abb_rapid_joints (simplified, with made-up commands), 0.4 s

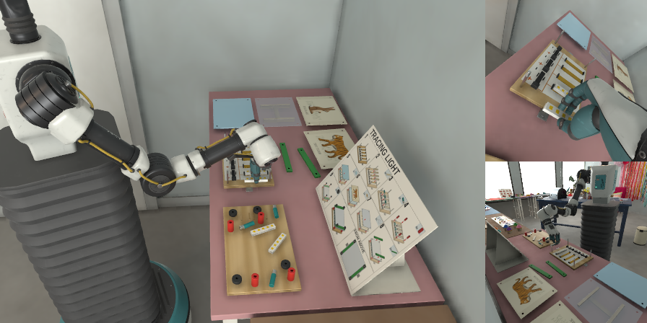R joints 32 4 75 39 -91 -64, 547 -158 59, 1 2 -100, 37 93 2, 10, tips 14 34 124, 24 59 125, 6 59 125, -10 43 56, -22 42 51. Torso joints 448. Base. Camera 105 -1029 906, 32 71 -62, 91 -41 1
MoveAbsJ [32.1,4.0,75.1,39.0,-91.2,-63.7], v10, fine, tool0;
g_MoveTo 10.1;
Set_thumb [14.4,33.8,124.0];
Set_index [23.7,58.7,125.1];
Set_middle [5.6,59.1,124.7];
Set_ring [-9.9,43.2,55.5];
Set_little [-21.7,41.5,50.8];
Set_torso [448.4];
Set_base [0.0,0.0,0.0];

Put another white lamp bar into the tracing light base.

MoveAbsJ [40.7,-6.4,58.1,29.6,-82.3,-65.5], v300, fine, tool0;
g_MoveTo 0.0;
Set_thumb [18.6,60.8,112.0];
Set_index [21.7,45.4,119.7];
Set_middle [4.9,46.4,118.8];
Set_ring [-10.0,43.5,55.3];
Set_little [-21.3,41.5,50.7];
